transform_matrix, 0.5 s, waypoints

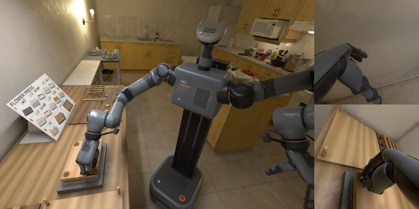R 652 -194 954, 1 1 -100, 93 37 1, 7, tips 13 35 123, 24 55 124, 6 61 125, -14 43 56. L 379 444 1116, -1 -1 -100, -50 -87 1, 96, tips 17 13 122, 29 -106 123, 6 -107 125, -18 -107 121. Camera 839 223 1548, -72 -45 -53, -57 82 8
right matrix: -0.368 0.930 0.011 0.652 0.930 0.368 0.009 -0.194 0.004 0.014 -1.000 0.954; gripper: 0.007; thumb: 0.013 0.035 0.123; index: 0.024 0.055 0.124; middle: 0.006 0.061 0.125; ring: -0.014 0.043 0.056
left matrix: 0.865 -0.502 -0.009 0.379 -0.502 -0.865 -0.005 0.444 -0.006 0.009 -1.000 1.116; gripper: 0.096; thumb: 0.017 0.013 0.122; index: 0.029 -0.106 0.123; middle: 0.006 -0.107 0.125; ring: -0.018 -0.107 0.121

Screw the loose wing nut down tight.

right matrix: -0.385 0.923 0.008 0.652 0.923 0.385 0.009 -0.196 0.005 0.011 -1.000 0.954; gripper: 0.000; thumb: 0.018 0.045 0.120; index: 0.024 0.051 0.122; middle: 0.006 0.052 0.122; ring: -0.013 0.043 0.056
left matrix: 0.865 -0.502 -0.009 0.379 -0.502 -0.865 -0.004 0.443 -0.006 0.008 -1.000 1.116
